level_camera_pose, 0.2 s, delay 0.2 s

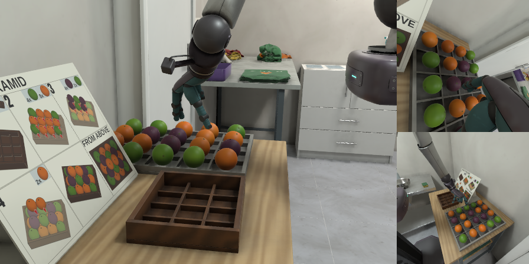R -12 236 967, 20 97 13, -60 1 80, 96, tips 15 -12 123, 23 106 124, 6 106 125, -10 40 66, -21 39 59. Base. Camera 1205, 0 27 96, 100 -1 0
R497559492520597513440501580096t500500500i500500500m500500500r500500500l500500500 B500500500

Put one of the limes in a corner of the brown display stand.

R498559490521597515441500580096i499500500m499500500
